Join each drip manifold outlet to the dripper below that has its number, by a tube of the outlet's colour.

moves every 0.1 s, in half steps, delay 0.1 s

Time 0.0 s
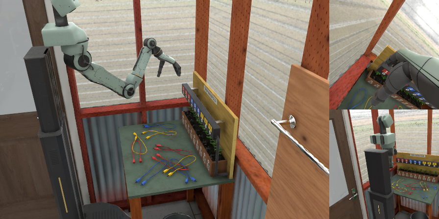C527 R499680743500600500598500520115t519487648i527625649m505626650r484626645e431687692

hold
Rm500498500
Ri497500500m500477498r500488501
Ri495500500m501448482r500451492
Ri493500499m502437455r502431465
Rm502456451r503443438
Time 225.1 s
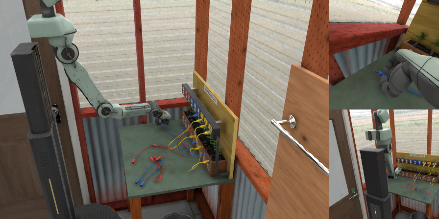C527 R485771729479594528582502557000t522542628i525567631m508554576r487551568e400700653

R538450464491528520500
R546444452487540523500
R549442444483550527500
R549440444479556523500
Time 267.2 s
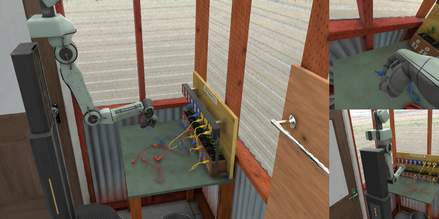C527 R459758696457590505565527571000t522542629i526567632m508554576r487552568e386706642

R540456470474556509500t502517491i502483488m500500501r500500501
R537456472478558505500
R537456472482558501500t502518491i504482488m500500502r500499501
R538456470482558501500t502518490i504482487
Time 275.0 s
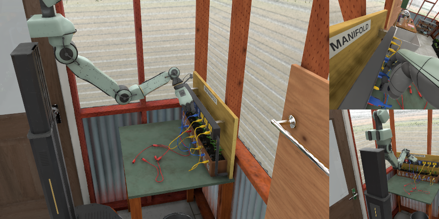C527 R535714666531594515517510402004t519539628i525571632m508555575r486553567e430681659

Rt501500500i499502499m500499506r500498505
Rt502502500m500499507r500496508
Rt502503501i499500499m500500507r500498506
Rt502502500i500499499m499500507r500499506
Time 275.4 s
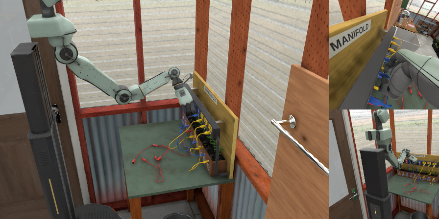C527 R535714666531594515517510402006t521539629i524574631m508554582r487549574e430681659

R496500500m499499506r500499505
R490500498m500500503r500499504
R484500495m500500502
R482498495m500500502r500500501
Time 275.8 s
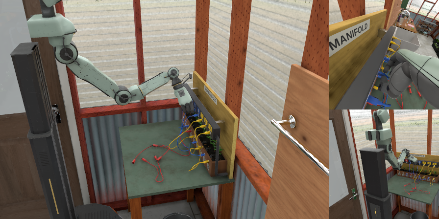C527 R534714666531594515517510402004t522540628i524573631m508553587r487548579e429682658

R486500495
hold
hold
hold
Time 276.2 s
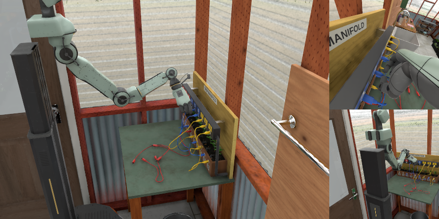C527 R532714665531594515517510402004t522540628i524573631m508553589r487548579e427684658

Rt500503500i500496500
R498498500t500504500i500495500
Rt500504500i501495500
Rt500498500i501495500
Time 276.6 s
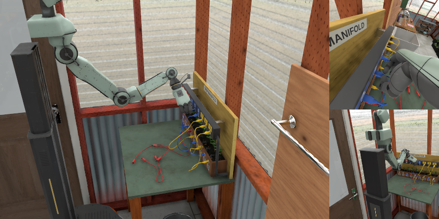C527 R531714665531594515517510402000t522543628i524569631m508553589r487548579e427684658

R504500500i500495500
R508498502t500499500i500499499
R514498505t501505499i501497498m500500499r500500499
R518500507m500500498r500500498
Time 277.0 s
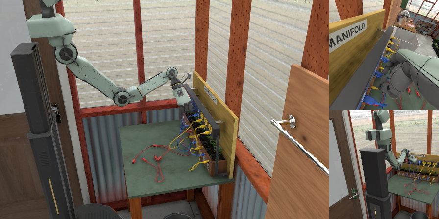C527 R533714665531594515517510402000t522541629i525567631m508553589r487548579e428682658

R518500507m500500497r500500497
R520502507
R518504507
Ri500495497
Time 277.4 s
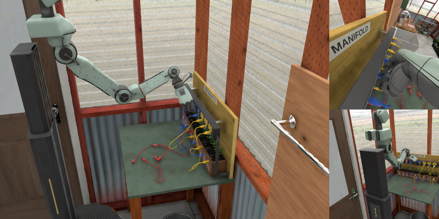C527 R536713666531594515517510402000t522543628i525567631m508553586r487548576e431680659

hold
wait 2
R500504502t500502500i500497499
R498502502t500501500i500499500
R498502502t500499500i500501500
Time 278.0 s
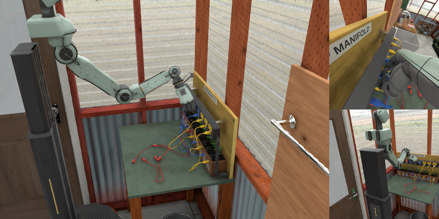C527 R536713666531594515517510402000t522543628i524568631m508553586r487548576e431680659

hold
Rt500498500i500502500
Rt500498500
R498498500t500495500i499506500
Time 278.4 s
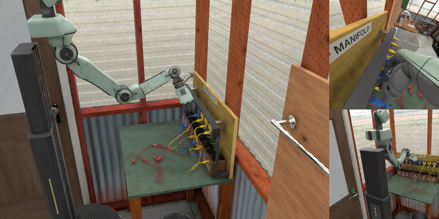C527 R536713666531594515517510402001t522541628i524569631m508553586r487548576e431680659

R494496498t500493501i498509500m500500502r500500502
R488492495500502502500t500495500i499507499
R478486491498500506500m500500502r500500502
R459486482493496514500m500500502r500500502
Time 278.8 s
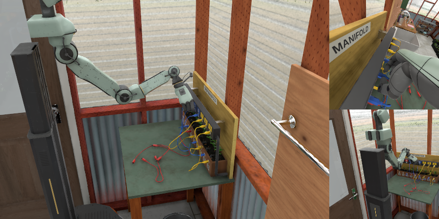C527 R534711666530594514516510402011t522535629i523578631m508553588r487548578e430681659

R439490471489492521500
R428504458490482532500
R421522446494470538500
R425536442500460536500
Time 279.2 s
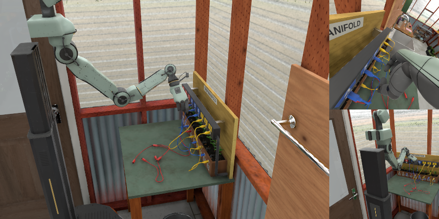C527 R522711660514598510523507403011t522535628i523578630m508553589r487548580e426684656

R431546443504452532500
R438548449511448529500i500499500
R446544457515448527500
R452542464519448523500
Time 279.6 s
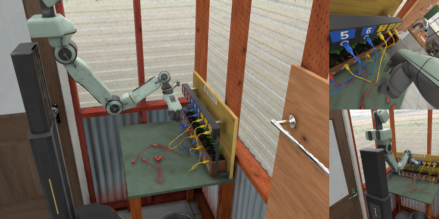C527 R503721646483598514556521420011t522535628i523578630m508553589r487548580e415694644

R456542468521448521500
R458542468523448519500
R457542470525448517500
R455542470527448515500
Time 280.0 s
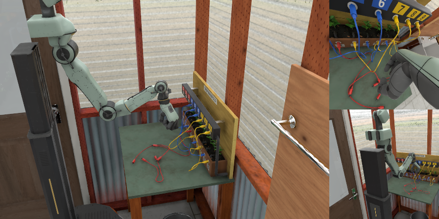C527 R492730639461590518577543453011t522535628i523578630m508553589r487548580e409698635

R455544470529448511500
R454548468530450505500
R454550466532452502500
R458550468530458495500
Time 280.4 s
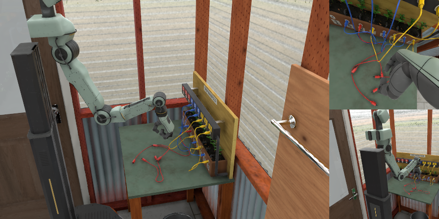C527 R483739633448583519584554491011t522535628i523578630m508553589r487548580e404700630

R463546472526466491500
R471538479519476489500
R479528485513484489500
R486518491508490492500
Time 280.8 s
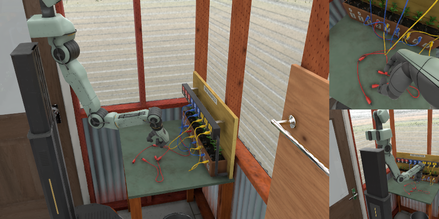C527 R474749627448583522585546526011t522535628i523578630m508553589r487548580e396702625

R494510496
R500504498500498500500
hold
R500500500500500500500
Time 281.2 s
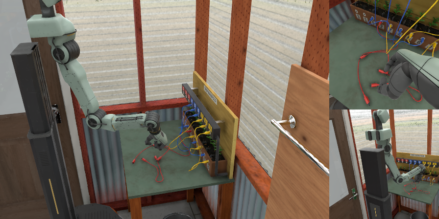C527 R473751626449583522585544531011t522535628i523578630m508553589r487548580e396703625

hold
hold
hold
R500504500
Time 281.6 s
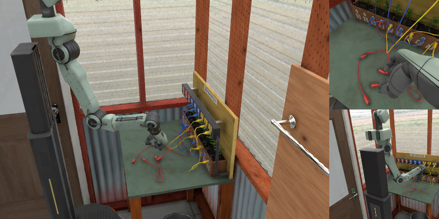C527 R473751626449583522585544531011t522535628i523578630m508553589r487548580e396703625

R500518500e500518500
R500534500e500536500
R500542500e500544500
R500538500e500542500
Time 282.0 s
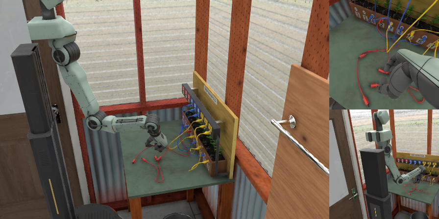C527 R473756626449583522585544531011t522535628i523578630m508553589r487548580e396706625

R500528500e500532500
R500512500e500516500
hold
hold
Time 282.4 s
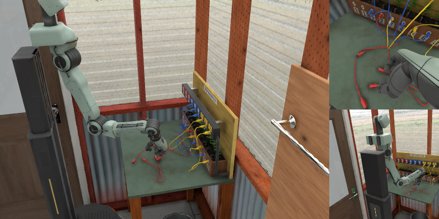C527 R473762626449583522585544531011t522535628i523578630m508553589r487548580e396713625

hold
hold
R494506500504494496500
R488510497506486490500
R480510493511480485500
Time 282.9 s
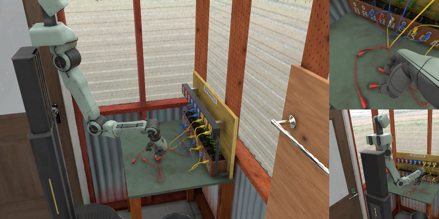C527 R472763626450584522584541534011t522535628i523578630m508553589r487548580e394714625

R472512491515476481500
R464520490517470475500
R459524488518466469500
R461522488516470469500
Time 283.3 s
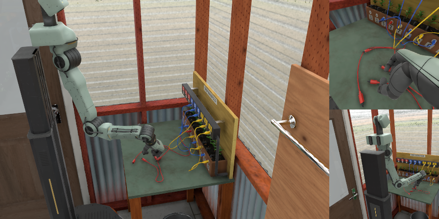C527 R466766624461589522580522555011t522535628i523578630m508553589r487548580e386716625

R468518490511478473500
R476518495507484478500
R484518497505490486500
R492514498502496494500
